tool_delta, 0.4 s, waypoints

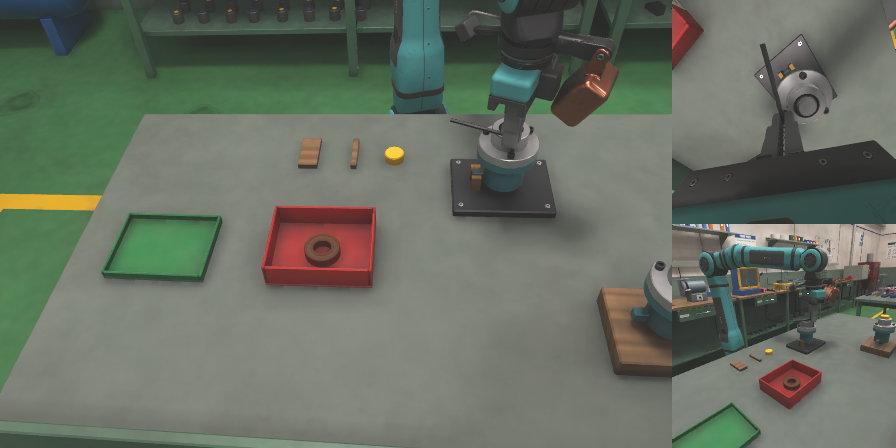R 202 527 644, 1 100 0, 50 0 87, 4. Camera 662, -5 73 68, 100 7 0

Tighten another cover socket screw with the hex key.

R498503500501500616496
